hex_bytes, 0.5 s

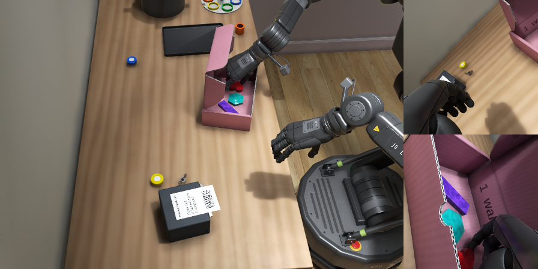R 114 1017 1030, -15 95 27, -87 0 -50, 28, tips 15 16 124, 15 74 125, 6 44 64, -10 42 56, -22 42 51. L 238 863 638, -1 100 1, 99 1 -14, 64, tips 14 -7 124, 21 -86 125, 4 -86 125, -13 -87 122, -27 -89 109. Base. Camera 1836, 0 78 63, 100 0 0

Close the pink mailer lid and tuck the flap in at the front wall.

77F6984197B686C7B1A178007D88008018537FE8007F386C8037D985C7FB7EB839BC84BA54086E810812557800800800800800800800800800800800800800800800800800800
